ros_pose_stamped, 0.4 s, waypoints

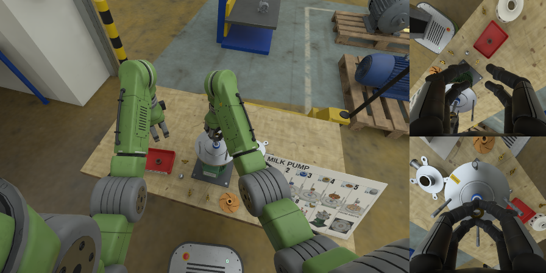R 538 3 1022, 0 0 -100, -56 83 0, 0, tips 20 -2 146, 18 6 147, -18 0 144, -18 -7 147. L 500 219 1066, 0 -1 -100, 83 56 -1, 27, tips 18 22 147, 18 -22 147, -18 -22 147, -18 22 147. Base. Head 6 56. Camera 105 9 1648, 56 5 -83, 10 -100 0
right_pose: {position: {x: 0.5377, y: 0.0035, z: 1.0223}, orientation: {x: 0.294, y: -0.956, z: 0.001, w: 0.002}}
right_gripper: {position: 0.0000}
right_thumb: {thumb_x: 0.0196, thumb_y: -0.0023, thumb_z: 0.1462}
right_index: {index_x: 0.0184, index_y: 0.0056, index_z: 0.1471}
right_middle: {middle_x: -0.0184, middle_y: -0.0003, middle_z: 0.1445}
right_ring: {ring_x: -0.0184, ring_y: -0.0066, ring_z: 0.1469}
left_pose: {position: {x: 0.5003, y: 0.2194, z: 1.0658}, orientation: {x: 0.469, y: 0.883, z: -0.006, w: 0.003}}
left_gripper: {position: 0.0273}
left_thumb: {thumb_x: 0.0181, thumb_y: 0.0216, thumb_z: 0.1466}
left_index: {index_x: 0.0184, index_y: -0.0217, index_z: 0.1466}
left_middle: {middle_x: -0.0184, middle_y: -0.0219, middle_z: 0.1469}
left_ring: {ring_x: -0.0184, ring_y: 0.0221, ring_z: 0.1467}
base: {forward: 0.0000, left: 0.0000, turn_left: 0.000}
head: {pan: 0.097, tilt: 0.975}

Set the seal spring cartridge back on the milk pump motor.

right_pose: {position: {x: 0.5371, y: 0.0022, z: 1.0221}, orientation: {x: 0.294, y: -0.956, z: -0.001, w: -0.001}}
right_thumb: {thumb_x: 0.0180, thumb_y: 0.0006, thumb_z: 0.1451}
right_index: {index_x: 0.0184, index_y: -0.0014, index_z: 0.1440}
right_middle: {middle_x: -0.0184, middle_y: -0.0021, middle_z: 0.1441}
right_ring: {ring_x: -0.0184, ring_y: -0.0018, ring_z: 0.1447}
left_pose: {position: {x: 0.4981, y: 0.2314, z: 1.0660}, orientation: {x: 0.469, y: 0.883, z: -0.002, w: 0.000}}
left_gripper: {position: 0.0272}
left_thumb: {thumb_x: 0.0181, thumb_y: 0.0218, thumb_z: 0.1467}
left_index: {index_x: 0.0184, index_y: -0.0217, index_z: 0.1467}
left_middle: {middle_x: -0.0184, middle_y: -0.0220, middle_z: 0.1462}
left_ring: {ring_x: -0.0184, ring_y: 0.0215, ring_z: 0.1467}
base: {forward: -0.0001, left: 0.0000, turn_left: 0.000}
